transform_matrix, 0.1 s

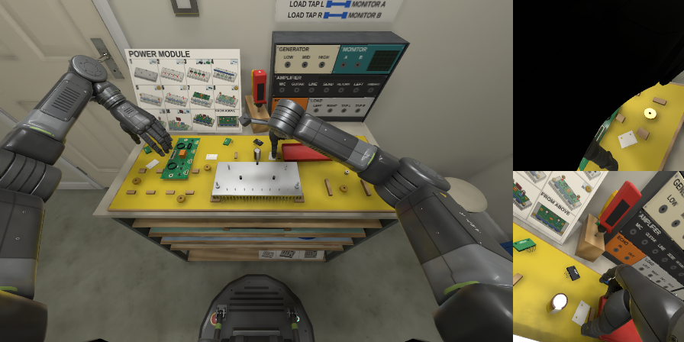R 594 -66 55, 5 -1 -100, 99 -12 6, 58, tips 15 -3 124, 15 96 125, 6 44 74, -10 40 66, -21 39 60. L 541 349 94, 0 -2 -100, 45 89 -2, 96, tips 15 12 123, 21 -106 124, 4 -106 125, -13 -107 122, -28 -104 102. Base. Head 0 45. Camera 137 2 487, 61 0 -79, 0 -100 0
right matrix: 0.120 0.991 0.055 0.594 0.993 -0.120 -0.007 -0.066 -0.001 0.055 -0.998 0.055; gripper: 0.058; thumb: 0.015 -0.003 0.124; index: 0.015 0.096 0.125; middle: 0.006 0.044 0.074; ring: -0.010 0.040 0.066; little: -0.021 0.039 0.060
left matrix: -0.893 0.451 -0.004 0.541 0.451 0.892 -0.017 0.349 -0.004 -0.017 -1.000 0.094; gripper: 0.096; thumb: 0.015 0.012 0.123; index: 0.021 -0.106 0.124; middle: 0.004 -0.106 0.125; ring: -0.013 -0.107 0.122; little: -0.028 -0.104 0.102
base: 0.000 0.000 0.000
head: 0.000 0.785

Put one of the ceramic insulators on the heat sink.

right matrix: 0.120 0.991 0.054 0.594 0.993 -0.120 -0.008 -0.066 -0.001 0.054 -0.999 0.054; little: -0.021 0.039 0.059
left matrix: -0.836 0.549 0.002 0.544 0.549 0.836 -0.001 0.369 -0.003 0.001 -1.000 0.063
